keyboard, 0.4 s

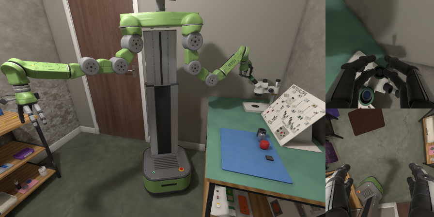R -652 354 653, 4 99 -14, -87 11 49, 126, tips 18 -74 147, 18 74 147, -18 74 147, -18 -74 147. L 707 296 1291, 48 75 45, 70 -64 32, 17, tips 19 16 147, 18 -16 147, -18 -16 147, -18 16 148. Base. Camera 1348, -1 42 91, 100 3 0

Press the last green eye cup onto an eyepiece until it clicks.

R> d2 r1 s1 L> a9 r10 w4 middle 0 -1 -3 ring 0 0 -3 B 0 0 -0.1
